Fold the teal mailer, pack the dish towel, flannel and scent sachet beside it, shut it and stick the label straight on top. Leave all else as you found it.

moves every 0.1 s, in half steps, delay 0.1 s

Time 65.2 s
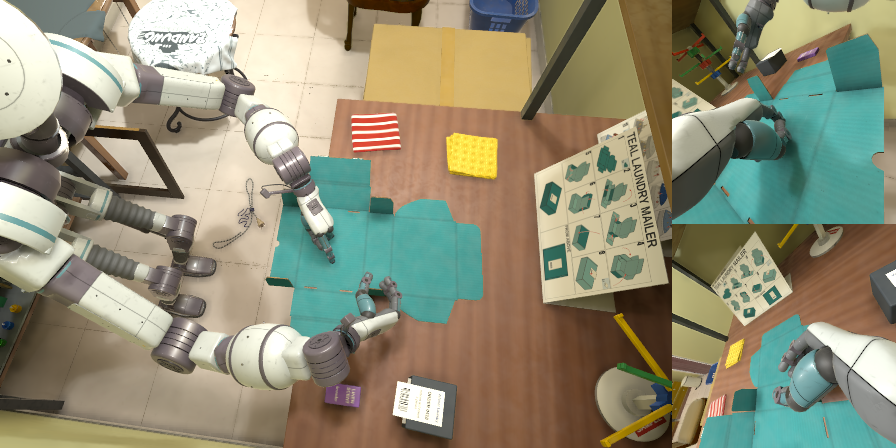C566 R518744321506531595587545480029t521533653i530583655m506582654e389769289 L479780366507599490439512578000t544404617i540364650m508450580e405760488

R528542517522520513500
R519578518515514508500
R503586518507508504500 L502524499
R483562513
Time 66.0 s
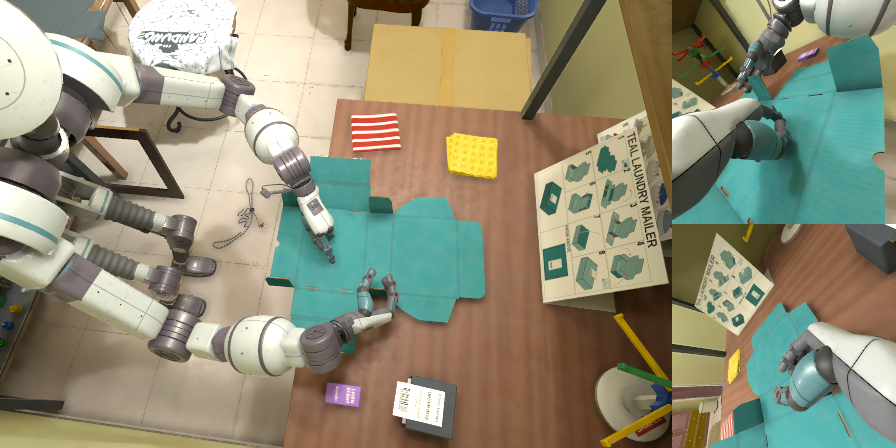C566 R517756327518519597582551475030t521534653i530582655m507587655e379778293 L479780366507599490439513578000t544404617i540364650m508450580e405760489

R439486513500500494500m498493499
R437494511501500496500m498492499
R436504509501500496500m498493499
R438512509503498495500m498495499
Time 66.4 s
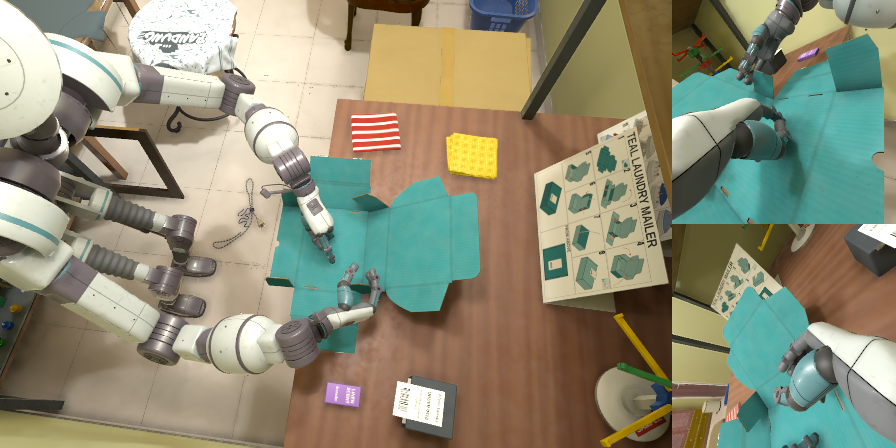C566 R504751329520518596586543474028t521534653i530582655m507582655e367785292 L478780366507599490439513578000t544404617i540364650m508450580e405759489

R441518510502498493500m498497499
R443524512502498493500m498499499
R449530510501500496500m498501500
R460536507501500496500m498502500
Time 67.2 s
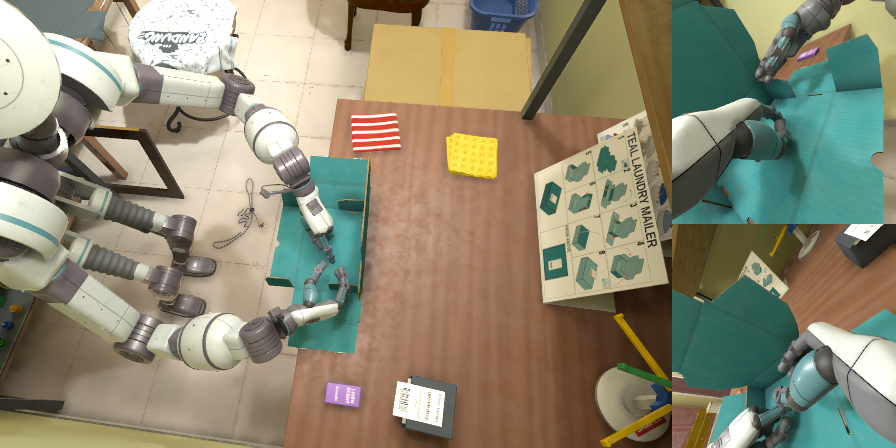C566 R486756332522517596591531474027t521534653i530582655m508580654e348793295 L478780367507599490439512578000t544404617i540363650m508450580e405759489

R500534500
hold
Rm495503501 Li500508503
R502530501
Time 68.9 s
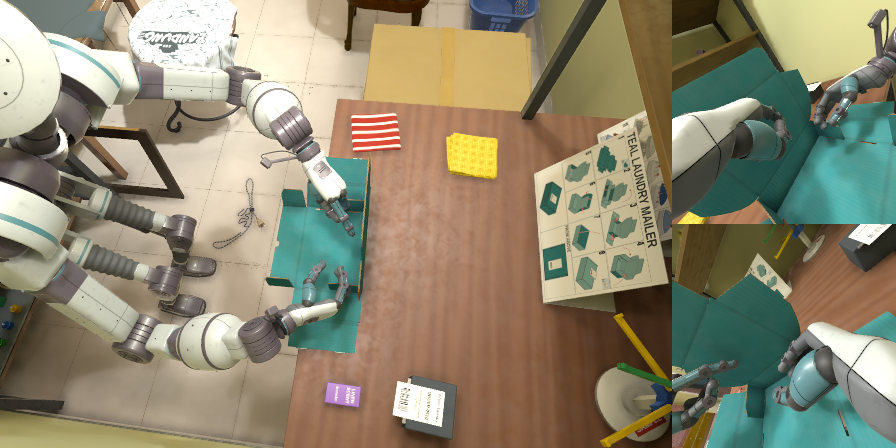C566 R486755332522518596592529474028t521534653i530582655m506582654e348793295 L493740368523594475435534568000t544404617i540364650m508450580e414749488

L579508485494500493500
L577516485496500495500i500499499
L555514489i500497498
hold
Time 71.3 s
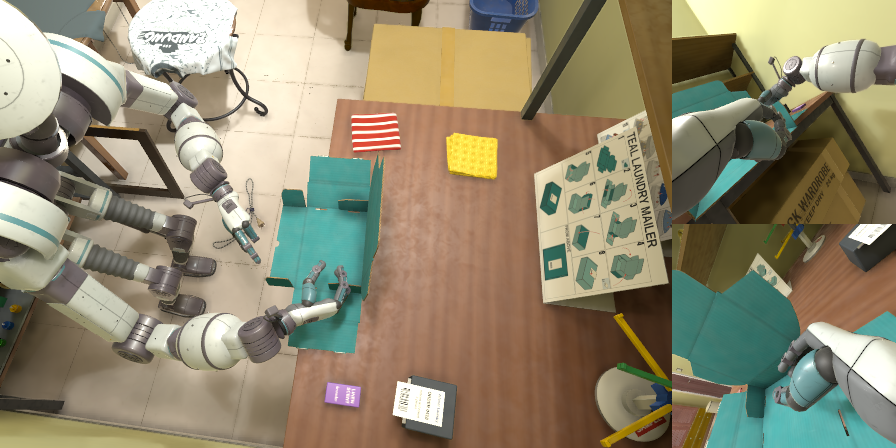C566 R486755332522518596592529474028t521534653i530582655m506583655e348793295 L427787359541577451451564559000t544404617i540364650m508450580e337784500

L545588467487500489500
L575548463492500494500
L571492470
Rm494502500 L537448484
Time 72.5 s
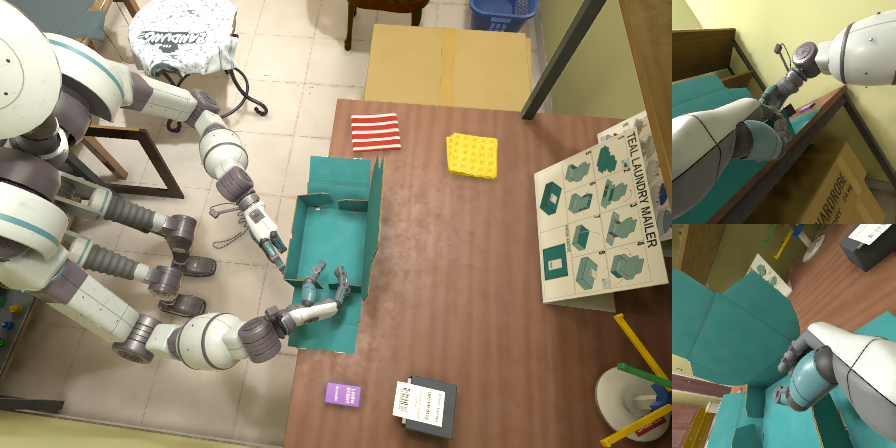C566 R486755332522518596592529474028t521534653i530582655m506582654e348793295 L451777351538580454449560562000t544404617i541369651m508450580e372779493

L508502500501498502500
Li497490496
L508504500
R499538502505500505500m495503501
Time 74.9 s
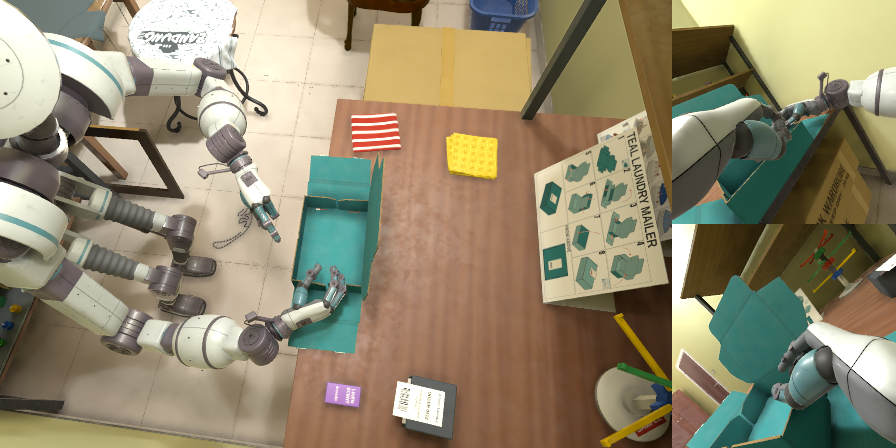C566 R482761333527512595595481475026t525537653i530582655m505586655e336797300 L445757369533585458448553567000t544404617i540364649m508450580e377763511

Rt482488499m497487496 L511508495
Rt482488499m498487496 L513508496
Rt482488499m498487497
Rt482487499
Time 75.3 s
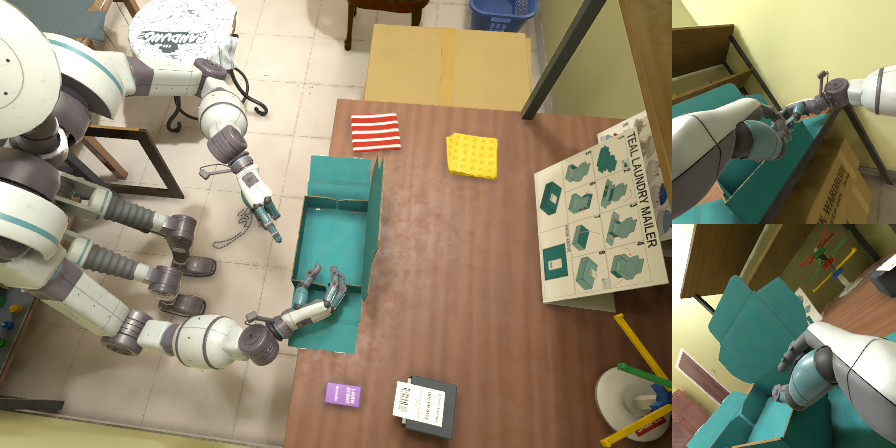C566 R482761333527512595595482475027t523536653i530582655m505584654e336797300 L446758369533585458448553567000t544404617i540364649m508450580e377763511

Rt481487498m498487496 L505504496
hold
Rm498487496
Rt481487498m499487496 Lt500506508i499501501m500501504
Lt497525525i496504503m500502523
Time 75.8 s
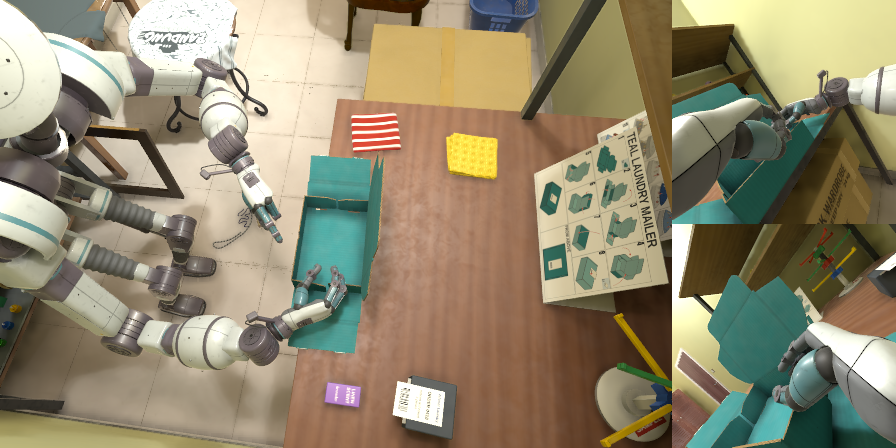C566 R482761333527513595595482475027t522535653i530582655m505583654e336797300 L446758369533585458448553567000t544404617i540364649m508450581e377763511

Lt489568538i493503503m499472560
Rt481486499m498488497 Lt481593527i492503502m498434566
Rt480486499 Lt484571511i494504502m498423544
Lt489539497m499456512
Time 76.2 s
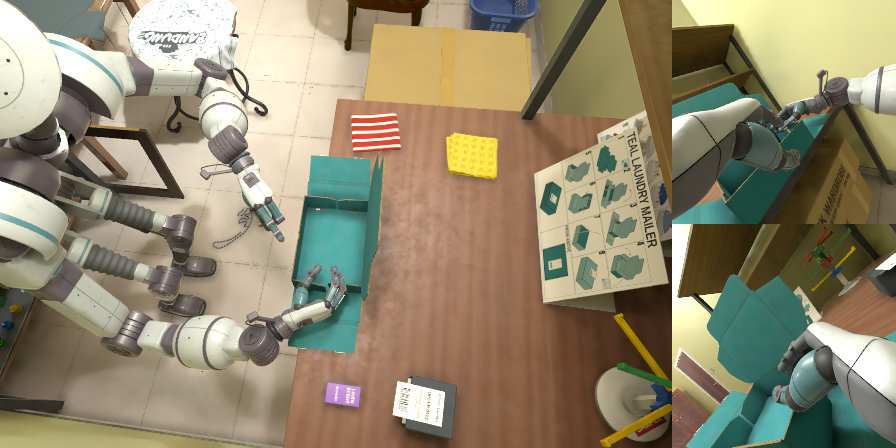C566 R482761333527513595595483476028t522534653i530582655m506583654e336797299 L446758369533585458448553567076t530483658i531367652m506407651e377763511

R505506496500500500500m498487497 Lt494521495m500480500
Rt481488498 Lm500490499
hold
R499518502508502500500t492498499m500498499
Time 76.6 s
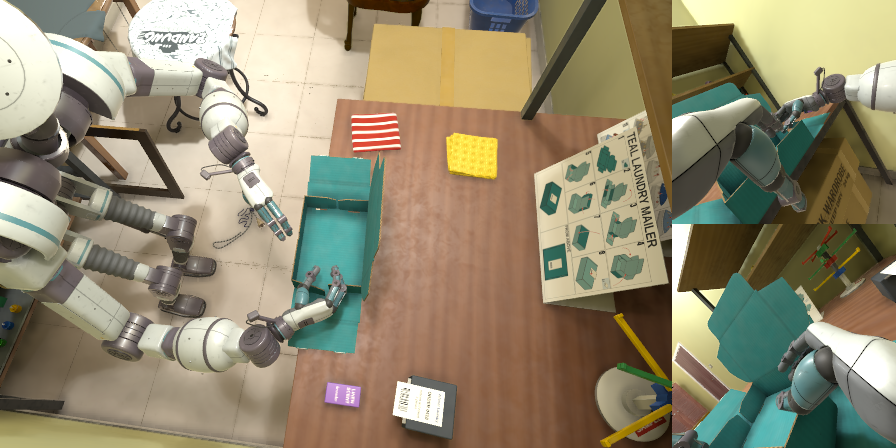C566 R483760332526516595596483477031t512526653i530582655m504572652e338796297 L446758368533585458448553567119t522513652i530372654m506372655e377763511

Rt494499499m499500500
Rt497500499m500502500
Rt499501499m500503500
Rt500502500m500504501
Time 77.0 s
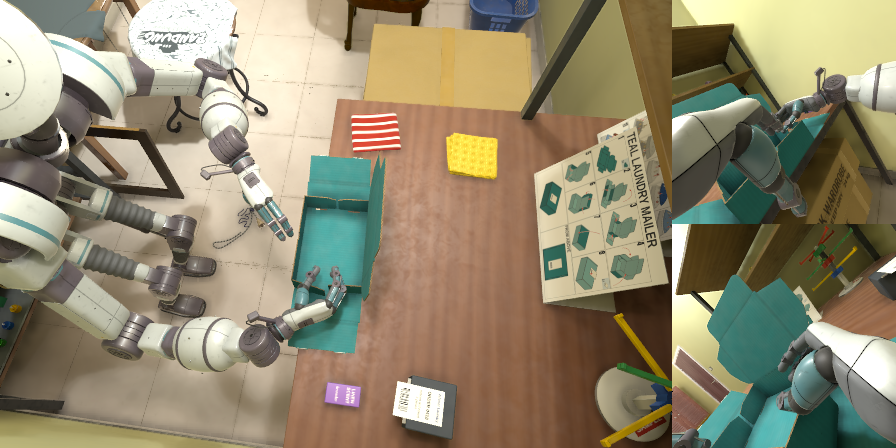C566 R483760332526515595596484476030t513528653i530582655m504574652e337796298 L446758368533585458448553567119t522514652i530372654m506370655e377763511

Rt500501500m500504502 Lt500499500i500501500m500501500
R501514502t500501500m500505502 L525482510501502502500t500496501i500504500m500504500
Rt500501500m500505502 L560454521502506501500t500493501i500506500m500508500
Rt500501500m501505501 L584434533503508503500t500491501i500506499m500510500
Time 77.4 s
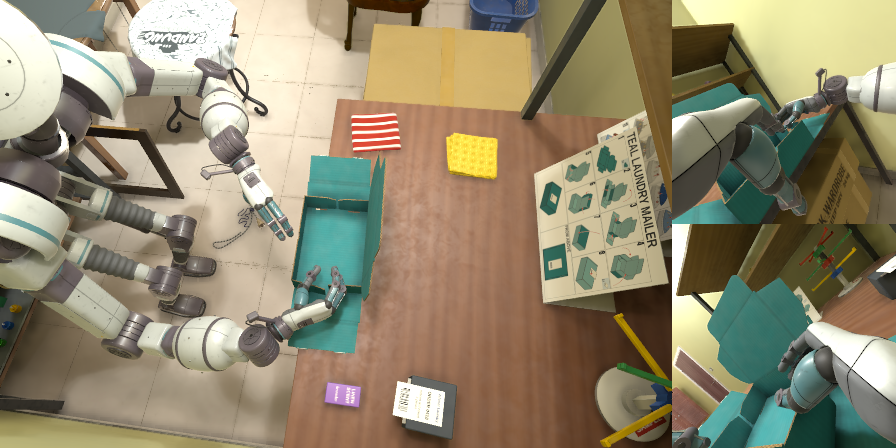C566 R483760332527514595596483476028t517532653i530582655m505578654e337797298 L449755369532585458448552568116t522512652i529378656m506373655e382758513

Rt501501500m501505501 L588434540503508503500t499490501i500506499m500510500
Rt500502500 L582448556500508500500t499489500i500506499m500510500
Rt500502500 L576468574496508499500t500489500i500508500m500510500
Rm499503500 L569490591493506498500t500489500i501509500m500511500
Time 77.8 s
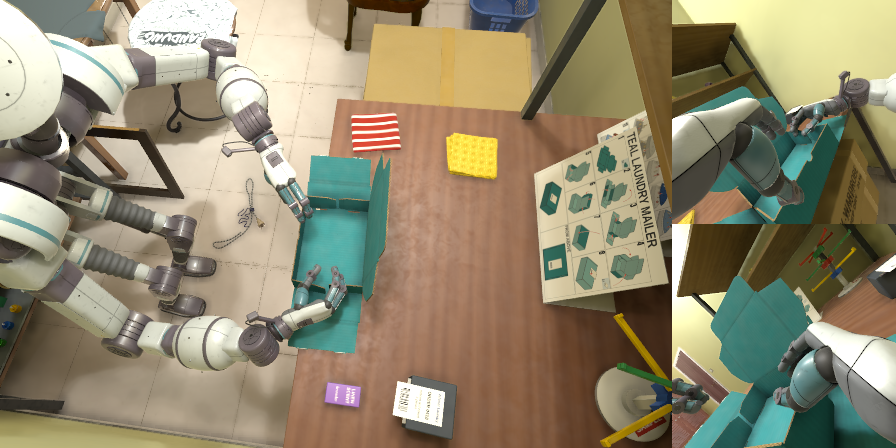C566 R483760332527513595595483475029t520533653i530582655m507582655e336797299 L466743379529586458452551571091t521498653i529387655m506386655e390740522

Rt500501499 L562504599491504496500t500490500i501510500m500511500
Rt500501499 L557512603490504494500t500489500i500511500m500511500
L558514604490504494500t500490500i500511500m500511500
Rm498501501 L558512604490504494500t500492500i500505500m500505500
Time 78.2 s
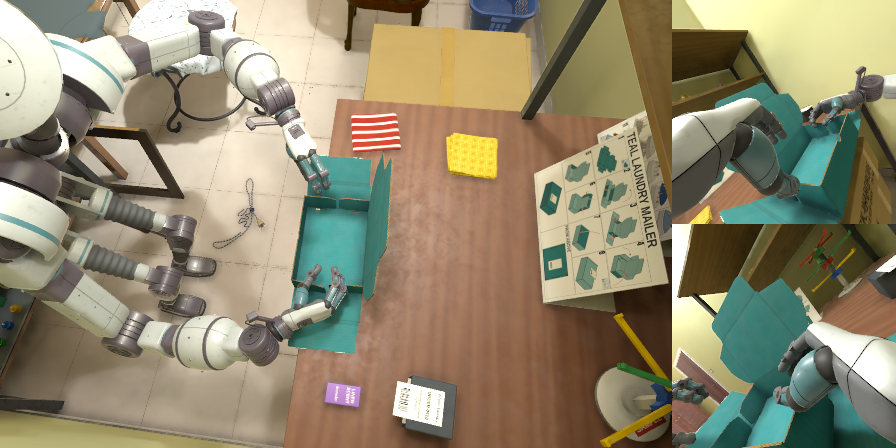C566 R483760332527513595595483475028t521534653i530582655m507583654e336797299 L478743400530582452457557570064t521485653i530400655m506400655e381727535

L559512602491504496500t500498500i500504500m500504500
Ri500499499m499501500 L559514600493504496500t500498500
Rt500504500i500497499m500499500 L556514599492504494500i500504500
Rt501505499i500496499m500499499 L557520594495504489500t500492499i500507499m500504499
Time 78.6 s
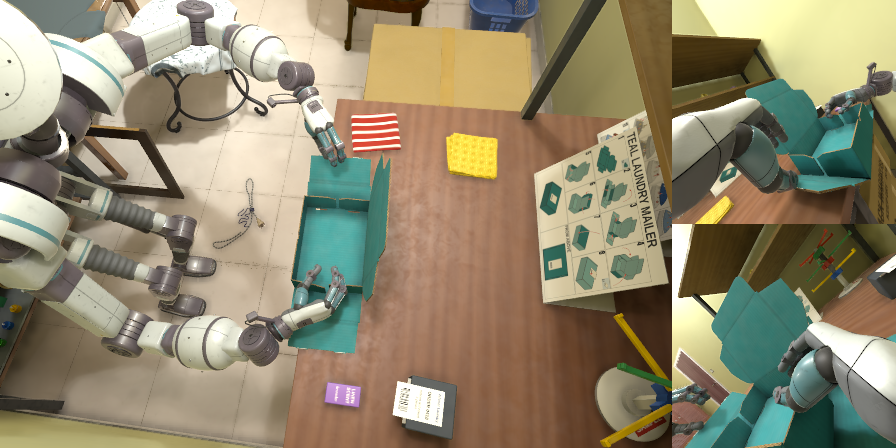C566 R482760332527513595595482475027t521534653i530581654m506582654e336797299 L490745421531578446461563567054t521480653i530405655m506405655e374730536

Rt500505499 L557528588497506482500t500499500i500500499m500501500e489558474
Rt500502500i500499500m499500500 L553536564503508472500i500498500m500499500e499562465
Rt499500500i500501500 L543542536507510467500e504562462
Rt499498501 L533546516511508464500
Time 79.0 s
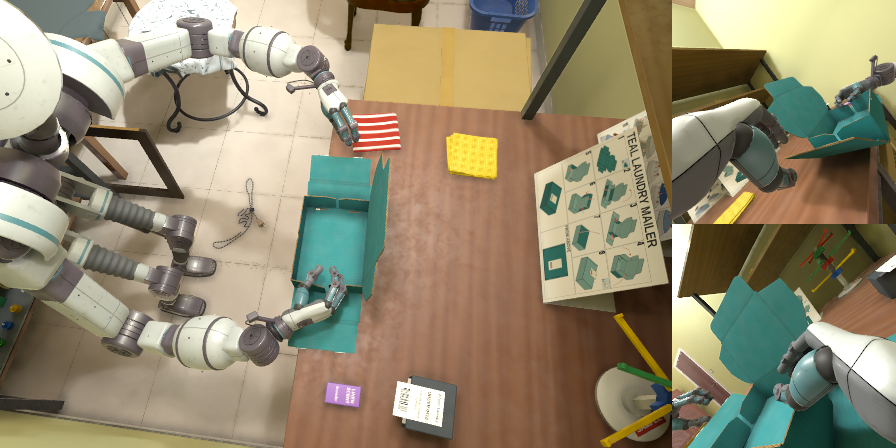C566 R483761332527513595595482475020t523539652i530578654m507580654e336797299 L501750437540572443474569568050t521477653i530407654m506406654e373743530

Ri500502500 L532544510512508461500
Rt499498501m499502501 L532546512512508461500
Rt499498500i500502501 L532546510513508463500
L524548483510506470500e509542458
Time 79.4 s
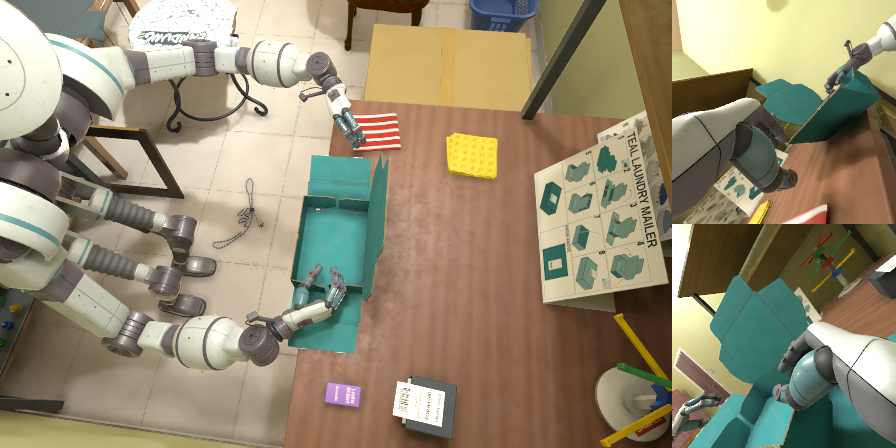C566 R483761332527513595595483475023t523536653i530580654m507580654e336797299 L508758440555563445497567574052t521478653i530406655m506406654e374755520

L512548445507504479500e510538460
L501526421501502489500e509532466
L495492421495500497500e510520476
L492468427492500500500e510510483
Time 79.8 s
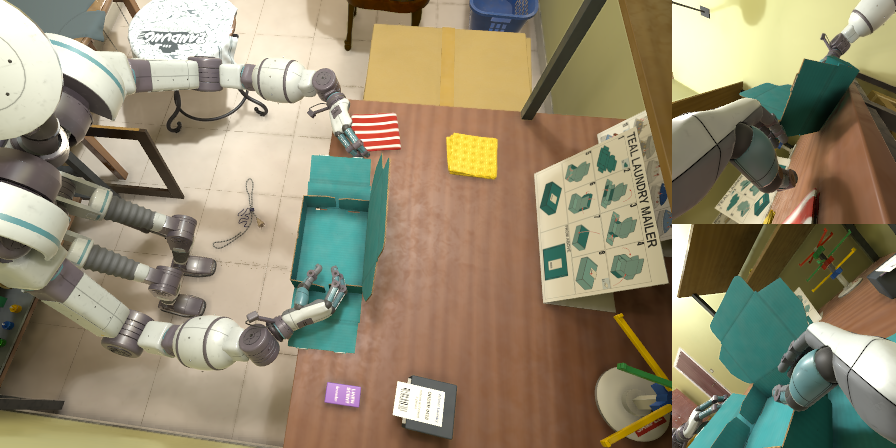C566 R483761332527513595595483475025t523536653i530581655m506580654e336797299 L510765431561557446508564577052t521478653i530406655m506406654e376761514

Rt498499500 L493466429492500502500e512506484
L493470429492500502500e514506484
L495472429494500500500e516506483
L495478431496500499500
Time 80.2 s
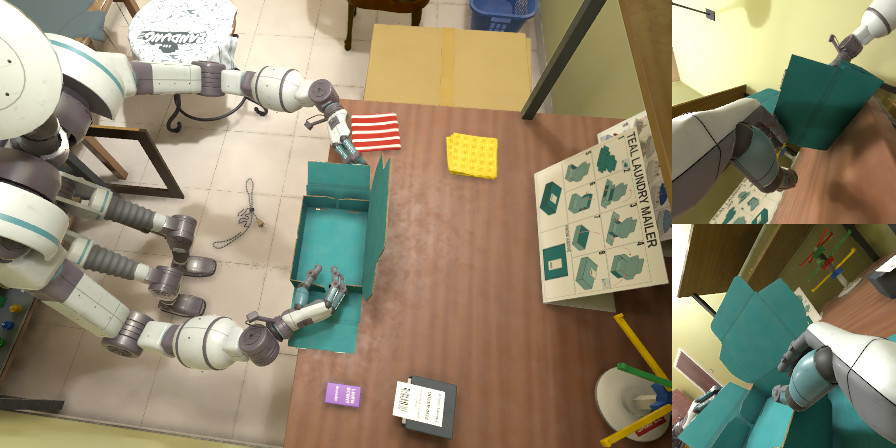C566 R483760332527513595595483475026t523535653i530581655m506581654e336797299 L508758415561555443507568573052t521478653i530406655m506406654e380762510

L496484433
L494490433502500499500i500499500
L494496433506498498500
L495506435511496495500e525482499
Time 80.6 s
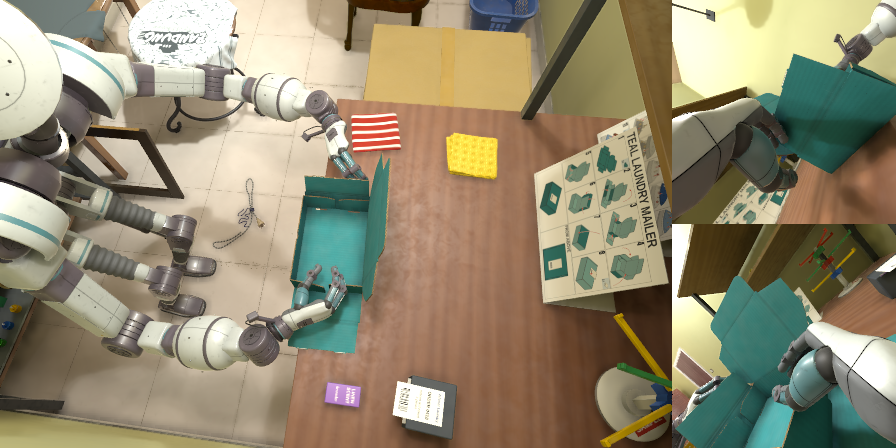C566 R483760332527513595595483475026t523535653i530581655m506581654e336797299 L507754402561554442507569572051t521478653i530407655m506406654e383763507

L493516436517496493500e529474507
L489526437523496492500e534466509
L487534439526496491500i501495501e538460510
L492534455533498491500i501495501e539454512
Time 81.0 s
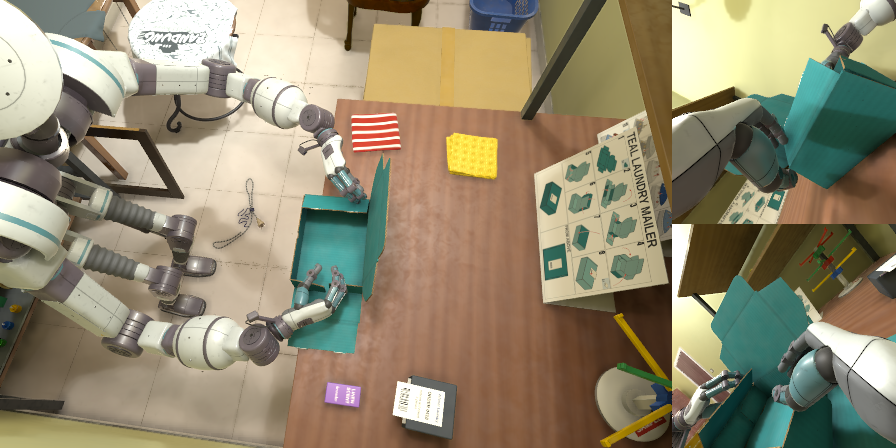C566 R483760332527513595595483475026t523535653i530581655m506581654e337797299 L506757388566557452508558581051t521478653i529407654m506406654e390756509

L496532476537498490500
L499526490539498489500
L501526496539498491500
L503520497540500493500
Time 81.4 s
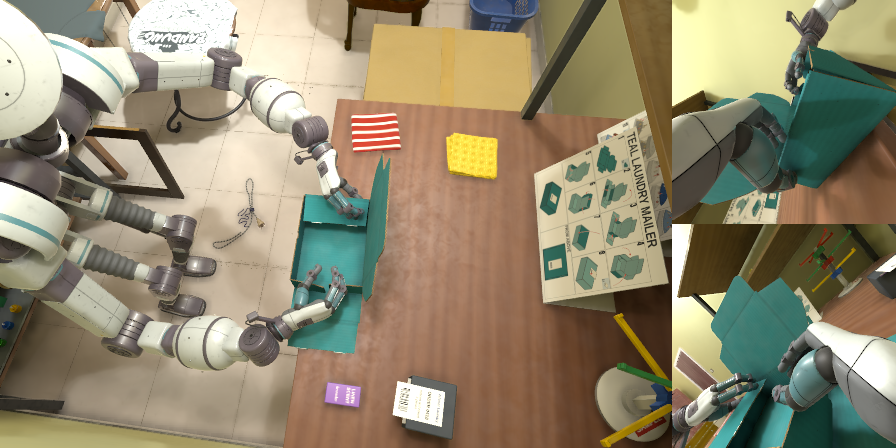C566 R483761332527513595595483475026t523535653i530581655m506581654e336797299 L505763384572562469510535593053t521479653i530404655m506406654e396750509

L504520501541500497500i501500500
L505520505540500503500
L507522509538500510500
L506518507527502509500
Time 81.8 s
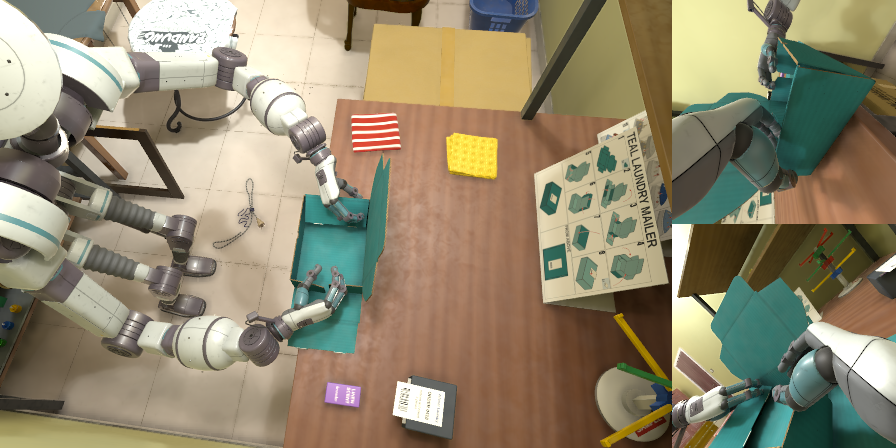C566 R483760332527513595595483475026t523535653i530581655m506581654e337797299 L505766386573567487510509599053t521478653i530405655m506406654e403746506

L505510505514500506500i501500500
L502506501505500503500i500501500
hold
Lt500499500i500500499
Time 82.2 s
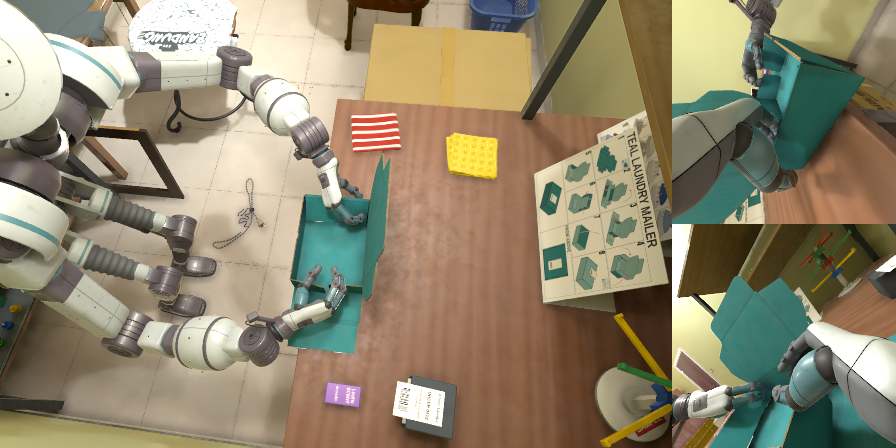C566 R483761332527513595595483475026t523535653i530581655m506581654e336797299 L505768387570571493510500599053t521478653i530405655m506406654e405745505

R502512499 L504508501503500503500t500495500i501500500m500504500
R502516499502500501500 L504512501507500509500t500495500i501500500m500505500
R501518502505500503500 L504516501508500512500t500495500m500505500
R501522502 L504516501509500512500t500496500i500499500m500505500
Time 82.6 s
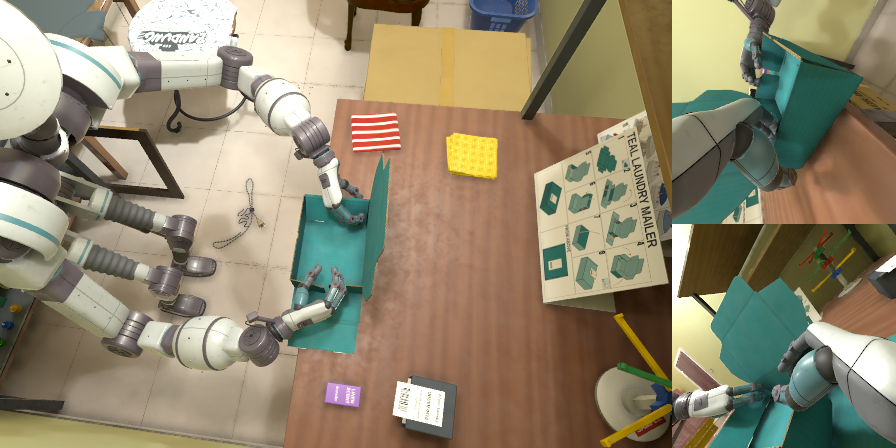C566 R483761332527513595595483475025t524536653i530581655m507581654e336797300 L506769387568573495510497599047t521474653i530404654m506410654e407744503

R501524502505500503500 L504518501509500512500t500496500m500505500
R501528502505500505500 L504518501510500514500t500496500m500505500
R501530502 L506518500510500514500t500496500m500499500
R501532502505500505500 L507516502509498512500t500496500m500499500
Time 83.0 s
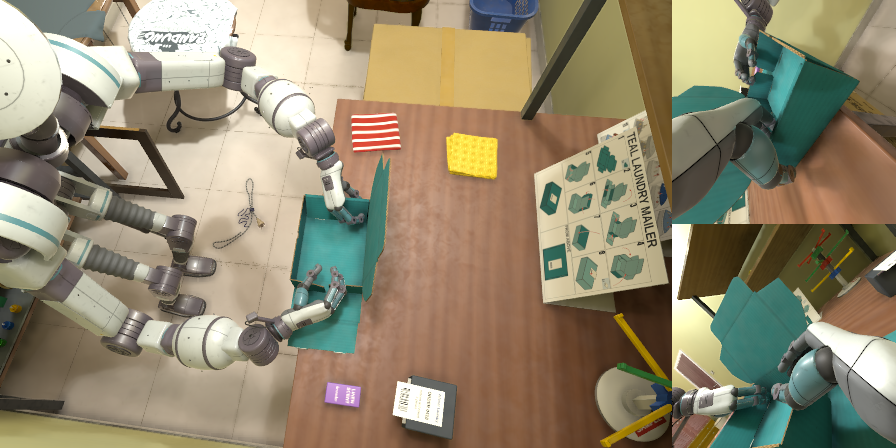C566 R482761332528512595595484474024t526538653i530581655m508583655e336797300 L505771388562579500511492599040t522470653i530403654m506414654e411742500

R499536502 L506520500510498514500t500496500
R499538504508500506500 L506518500510500514500t500496500
R501538504 L506514500507500511500t500496500
Lt500496500
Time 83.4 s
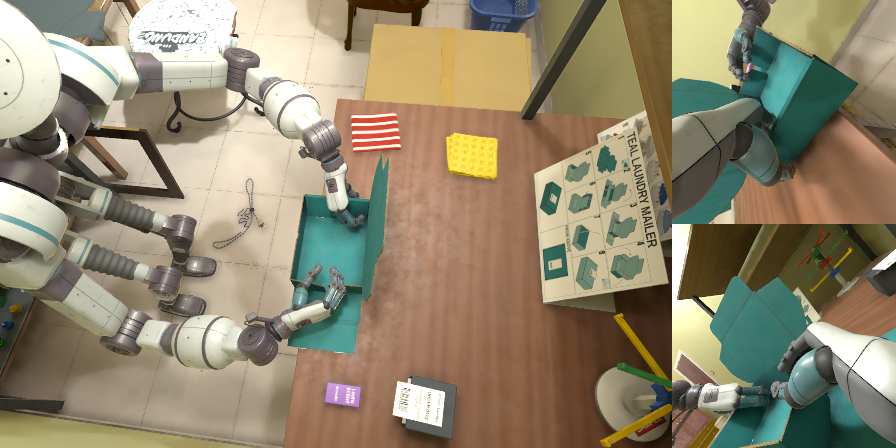C566 R482761332528511596595484474022t528541652i530581655m508584655e335797300 L506773388555583505511487599036t522465653i529404654m505412654e414741497

Lt500496500
Lt500496500
Lt499496500
Lt499496500
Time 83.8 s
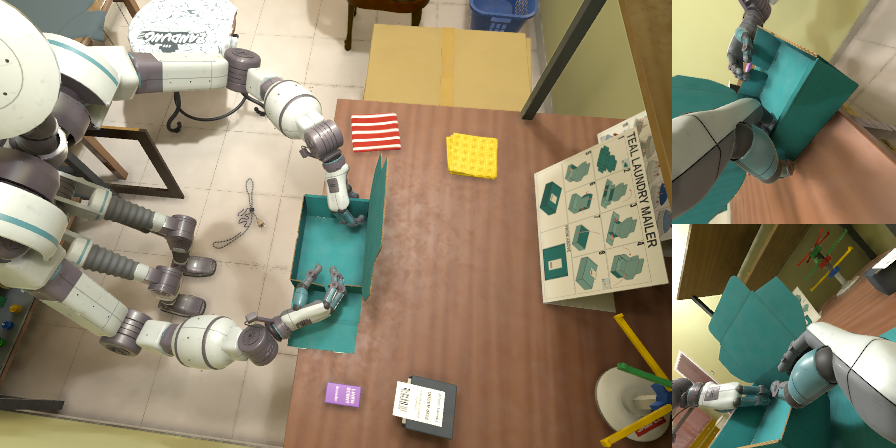C566 R482762332527511595595484474021t528541652i530581655m508584655e335797300 L505773388554584505511487599032t522460653i529404654m505412654e414741497

Lt500500499
L505514503494500502500t501488496i501509500m500505499
L507514509482500503500t503476491i501517498m501509498
L506514513474500505500t504469487i501521496m501511496
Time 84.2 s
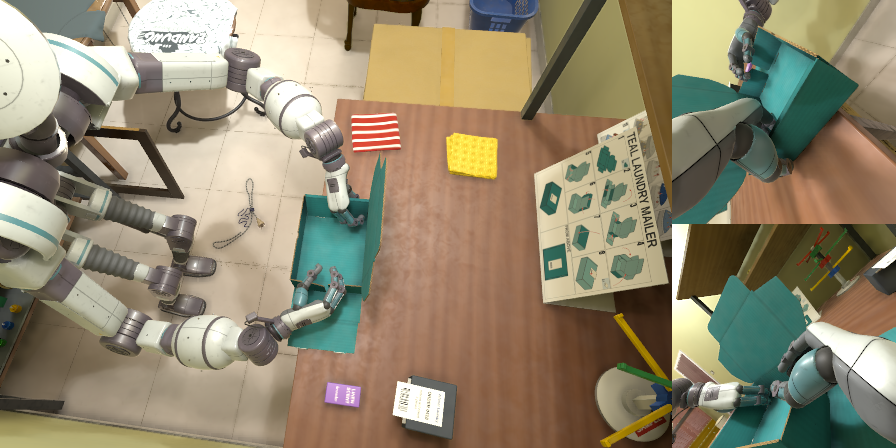C566 R482762332527511596595484475021t529541652i530581655m508583655e335797300 L505773388554584502511491599026t521457653i529407654m505413654e412742499

L506510513470500504500m501512496
L505510511468500505500i500518496m500514495
L507508511468500505500t506475490m500515495
L508506512468500505500t507477491m500517495
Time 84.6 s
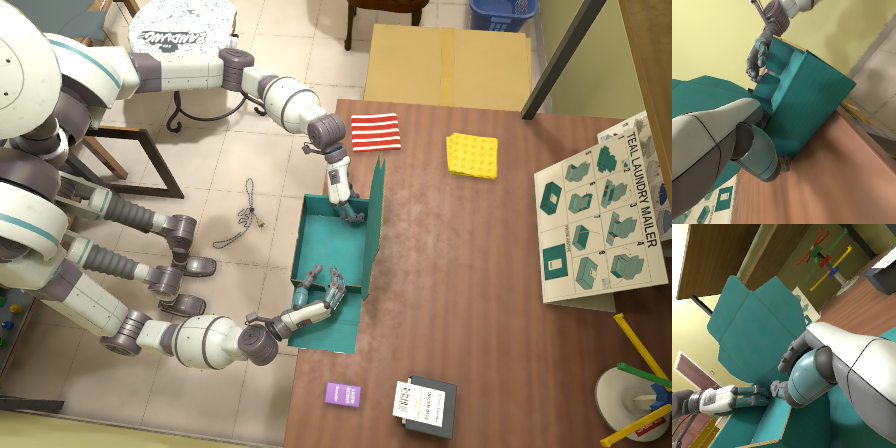C566 R482762332527511595595484474020t529541652i530581655m508582655e335797300 L506774390551584484511512599021t519451650i530409654m506411655e405746503

L508504512468500505500m501517494
L507502511476498503500
Lt508482493i499516496m500518494
L506500498506498498500
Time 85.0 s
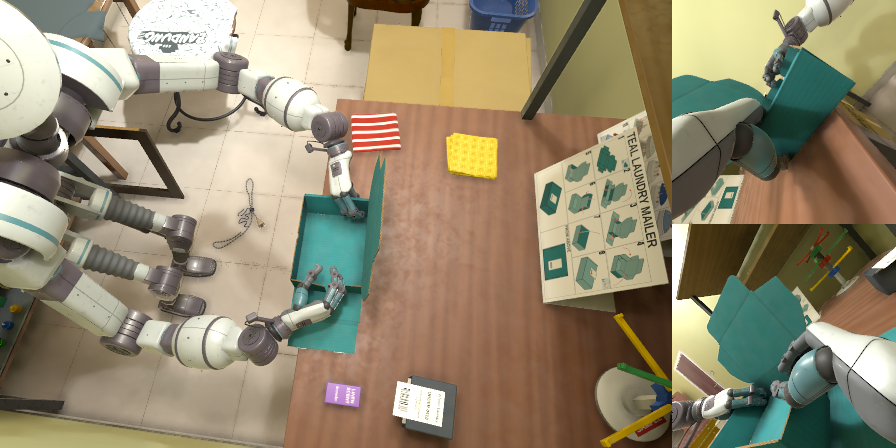C566 R482762332528511595595484474020t529541652i530581655m508582655e335797300 L506775391549582470511529595016t519447649i530411654m507411655e401750505

L504498491522500496500t509483494m500519493
L503500487532500495500
L504502484536500496500
L503506482537498498500t509480491m500515494
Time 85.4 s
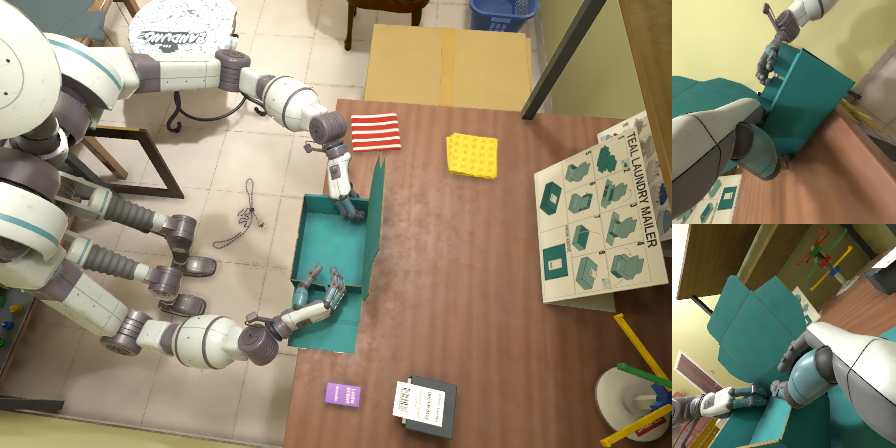C566 R482762333527511596595484475020t529541652i530581655m508582655e335797300 L506774390552584484512512599016t520450651i530413654m506414655e407745503

L502508483537498498500e545470473
L502510485529500498500t507476490i500512497m500511496
hold
hold
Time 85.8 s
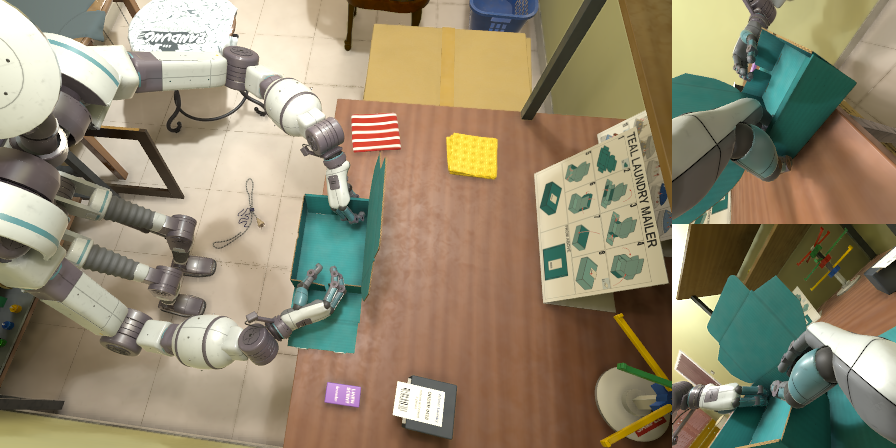C566 R482762333527511596595484475020t529541652i530581655m508582655e335797300 L506774389554584503511489599016t522454652i529415653m505419653e414740499

L502512501484500502500
L504510507468500505500
L505510511460500507500t506471488i500512497m501510497
L505510511460500505500
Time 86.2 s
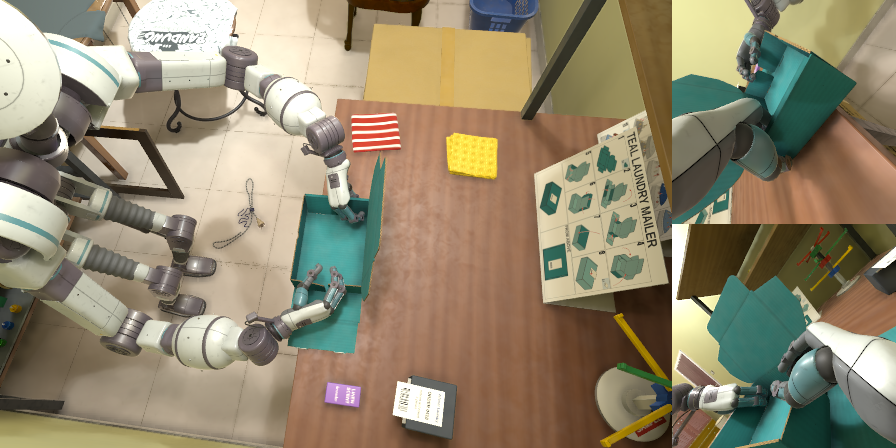C566 R482762332527511595595484474020t529541652i530581655m508582655e335797300 L506774390552585491511503599016t521452652i529415653m505417654e409743503

L505508511460498505500i500514496m501513495
L508508512462498504500t508475490m500515494
L507506509474498503500
L505502503490498501500t509478491i499515496m500518493
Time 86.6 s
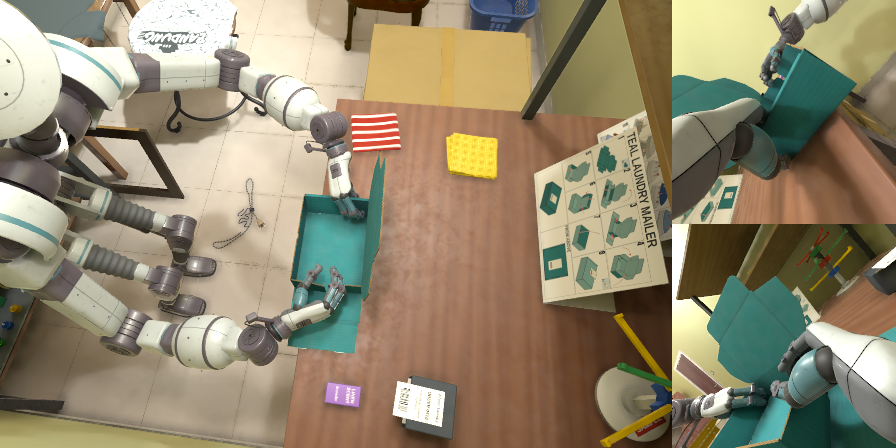C566 R482762332528511595595484474020t529541652i530581655m508582655e335797300 L506775391549582470511528595014t520448650i530414654m506413655e401749505

L505502495512500499500
L503502489526500497500t510480492m500520492
L504502484534500497500
L503504482536498496500
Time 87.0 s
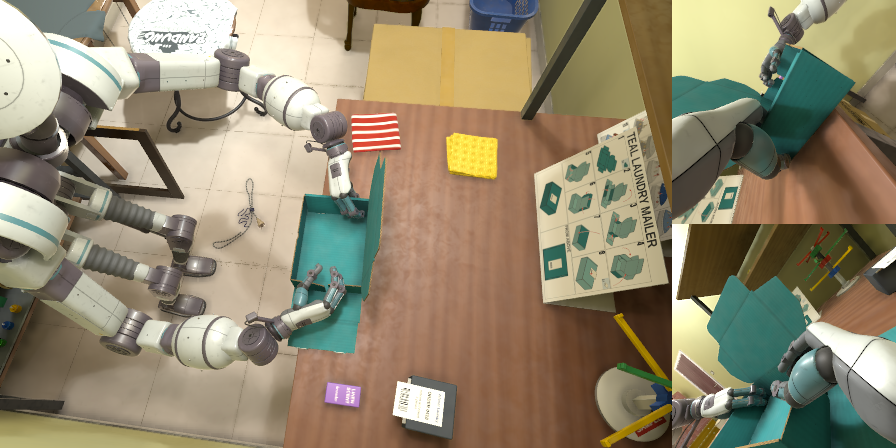C566 R482762333527511595595484474020t529541652i530581655m508582655e335797300 L506774390551583480512517598014t521449651i530414654m505415655e406745504

L503508482538498496500t509477490m501516494
L502510483536500496500e542474472
L503512487523500500500t508474489i500512497m501512495e528482480
hold
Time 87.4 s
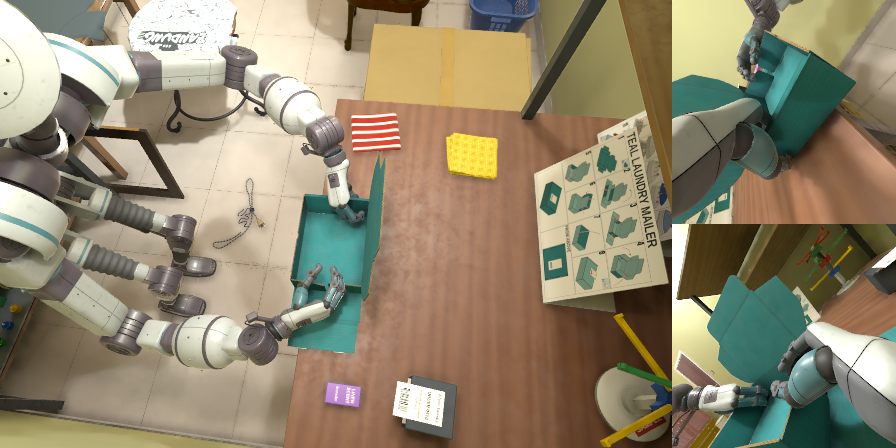C566 R482762333527511596595484475020t529541652i530581655m508582655e335797300 L506773389554584501512491599014t523453653i529417653m506420653e414739500

Lt506471487m501509496
hold
hold
L502512499487500504500
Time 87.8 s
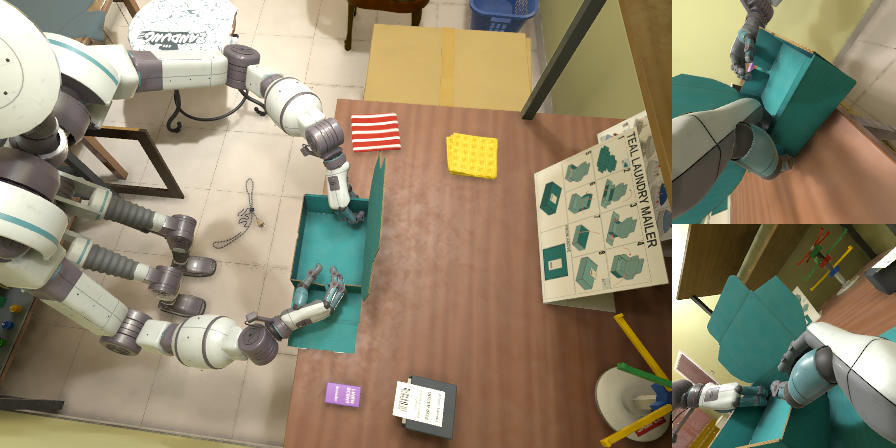C566 R482762333527511596595484474020t529541652i530581655m508582655e335797300 L506773389554584502511490599014t524453653i529417653m506420653e414739499

L504512505470500504500
L505512509460498507500
L503512512460498505500
L505510511460500505500t507474489m500513495
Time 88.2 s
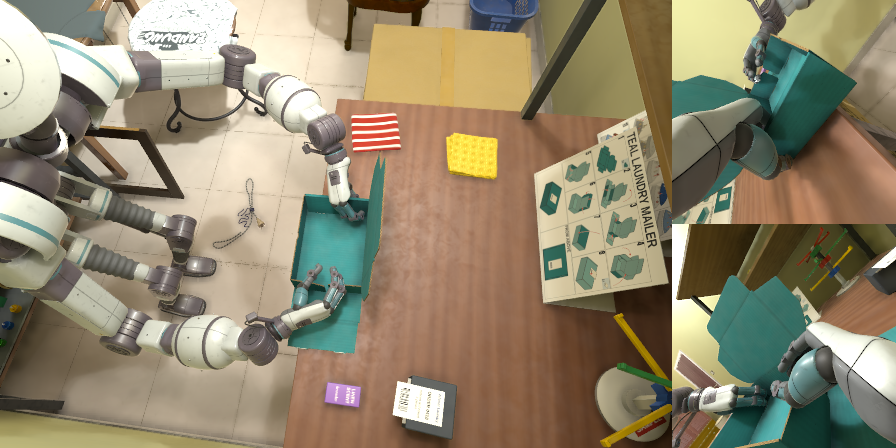C566 R482762332528511595595484474020t529541652i530581655m508582655e335797300 L506774390551585486511510599014t522451652i530416653m506417654e407744504

L505508511462500504500
L507506509474498503500t508477491i499513496
L505504503490498501500m500517493
L505502495512498499500
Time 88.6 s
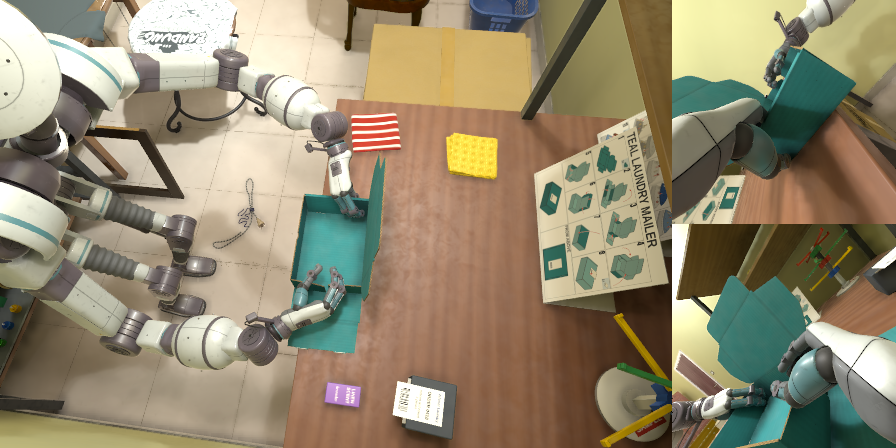C566 R482762332528511595595484474020t529541652i530581655m508582655e335797300 L506775391550581469511529595013t521448651i530415654m506414655e401748506

L503502489528500496500
L502504485534500497500t510480491m500518492
L502506483537498498500e543466482
L501508481537498498500
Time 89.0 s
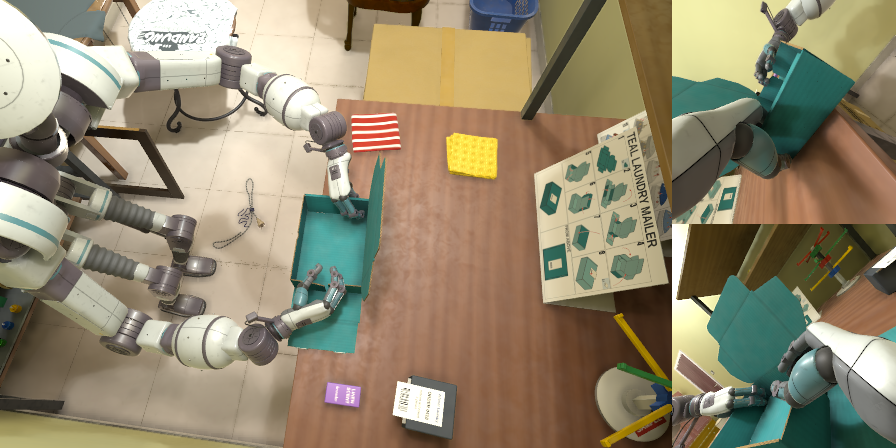C566 R482762333527511596595484474020t529541652i530581655m508582655e335797300 L506774390552584485512510599013t522450651i529416653m506417654e409742504

L501510481537500498500t508476490m501513495
L503510487523500500500
L502512491t506473489i500509498m501509497
hold
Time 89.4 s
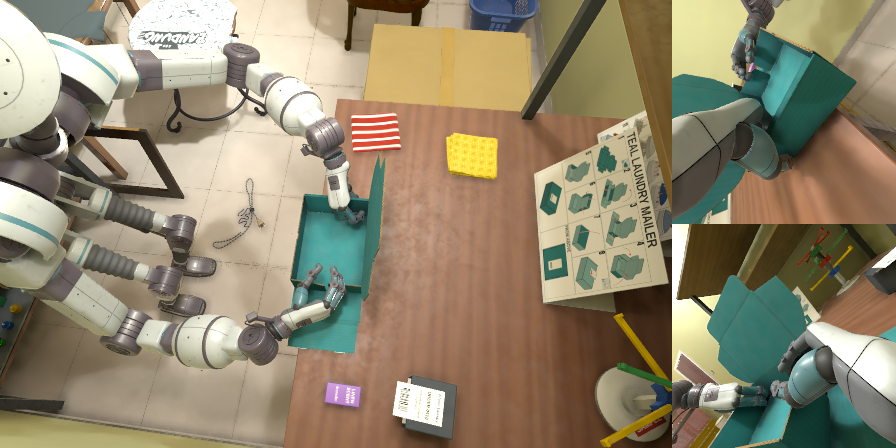C566 R482762333527511596595484475020t529541652i530581655m508582655e335797300 L506773389554584503511490599013t524453653i529418652m506421652e414738500

hold
L502512499486500502500
L502512506470500504500
L503512510460498507500
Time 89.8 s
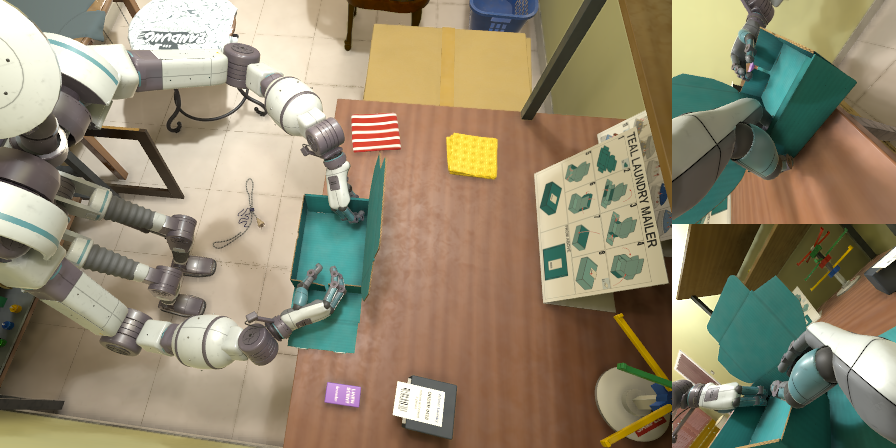C566 R482762332527511596595484474020t529541652i530581655m508582655e335797300 L506773389553584498511496599013t524452652i529418653m506421653e411740502

L503510512460498507500t506471488i500512497m500512495
L504510513460500505500
L504508513460500505500t507474489m500516494
L504506515458498505500
